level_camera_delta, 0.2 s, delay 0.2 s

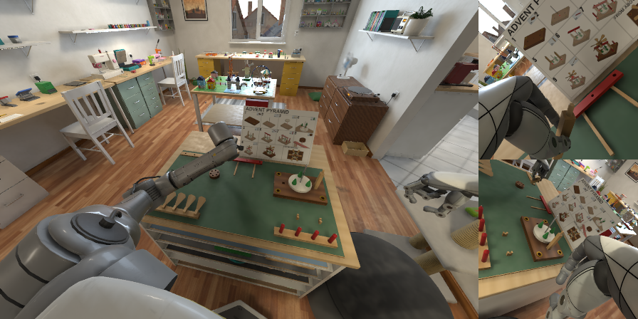R 522 408 260, 0 100 0, -51 0 86, 6, tips 17 35 123, 18 67 124, 7 47 80, -11 44 71. L -45 519 624, -10 99 9, -29 5 -96, 4, tips 16 -35 134, 17 -63 136, 7 -48 68, -11 -46 60. Base. Camera 648, 0 66 75, 100 0 0

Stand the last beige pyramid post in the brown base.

R500500500500500500499t500501500i500499500m500500500r500500500 L582483468489495467496t500492498i501508497m500500501r500500501 B500500500
